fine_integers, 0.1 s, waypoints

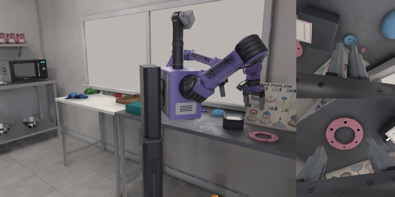R 426 -151 196, 19 9 -98, -41 91 0, 76. L 413 181 195, 19 -7 -98, 33 94 0, 12. Base. Camera -310 -1245 505, 15 97 -21, 99 -15 -2
42626,-15062,19558,-6180,28703,680,7570,41313,18058,19521,4947,28957,-529,1215,0,0,0

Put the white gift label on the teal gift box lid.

42639,-14859,19365,-6187,28839,842,3970,41224,18086,19478,5033,28961,-514,1129,1,0,4
